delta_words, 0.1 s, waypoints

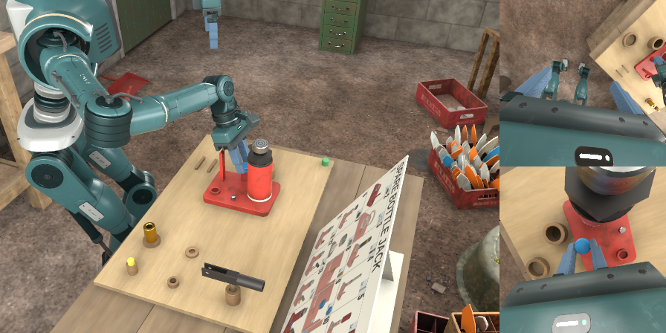R -14 755 985, 28 95 -15, -45 0 -89, 26. L -104 541 1285, 0 100 0, 17 0 -99, 110. Base. Camera 828, 0 61 79, 100 0 0

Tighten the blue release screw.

R right 2 down 1 away 2 cw 40 close 26 L right 0 B500500500
